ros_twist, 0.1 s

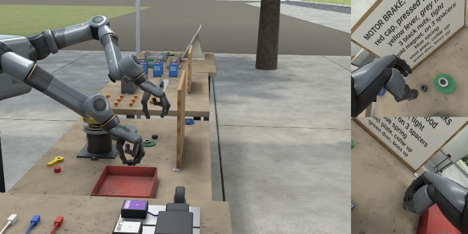R 744 -94 34, 1 1 -100, 91 42 1, 16, tips 17 28 123, 25 61 125, 6 60 124, -14 43 56. L 664 239 110, 0 0 -100, -95 -30 0, 48, tips 17 -15 123, 27 -79 124, 6 -79 124, -13 -40 67. Base. Camera 1490 -1343 591, -40 87 -27, 91 42 1

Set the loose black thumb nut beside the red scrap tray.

right_twist: {linear: {x: 0.001, y: -0.001, z: -0.034}, angular: {x: 0.00, y: 0.00, z: 0.00}}
right_gripper: {position: 0.001}
right_thumb: {thumb_x: 0.000, thumb_y: 0.000, thumb_z: 0.000}
right_index: {index_x: 0.000, index_y: 0.000, index_z: 0.000}
right_middle: {middle_x: 0.000, middle_y: 0.000, middle_z: 0.000}
right_ring: {ring_x: 0.000, ring_y: 0.000, ring_z: 0.000}
left_twist: {linear: {x: 0.000, y: 0.000, z: 0.000}, angular: {x: 0.00, y: 0.00, z: 0.00}}
left_gripper: {position: 0.049}
left_thumb: {thumb_x: 0.000, thumb_y: 0.000, thumb_z: 0.000}
left_index: {index_x: 0.000, index_y: 0.000, index_z: 0.000}
left_middle: {middle_x: 0.000, middle_y: 0.000, middle_z: 0.000}
left_ring: {ring_x: 0.000, ring_y: 0.000, ring_z: 0.000}
cmd_vel: {linear: {x: 0.000, y: 0.000}, angular: {z: 0.00}}
